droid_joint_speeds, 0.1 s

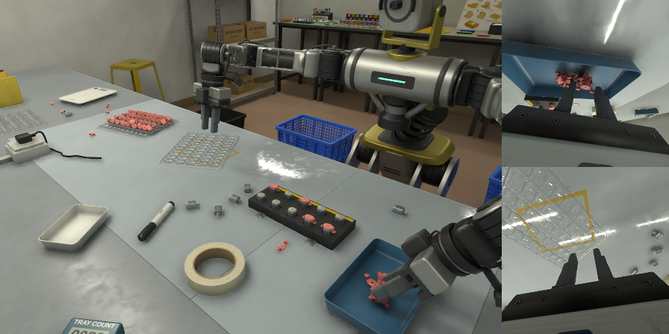R joints 95 73 -83 102 -91 93 -151, 447 -378 110, 18 0 -98, 0 100 0, 31. L joints 87 36 -90 45 122 -76 -88, 612 241 45, 11 -55 -83, 99 0 13, 34. Torso joints 240. Base. Camera 1046 352 486, -64 -60 -48, -68 73 -2

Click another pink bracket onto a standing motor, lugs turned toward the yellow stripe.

[0.00, 0.01, 0.00, 0.00, 0.00, -0.01, -0.01, 0.72, 0.27, -0.10, -0.17, 0.14, -0.27, -0.14, 0.39, 1.00, 0.000, 0.000, 0.000, 0.00]
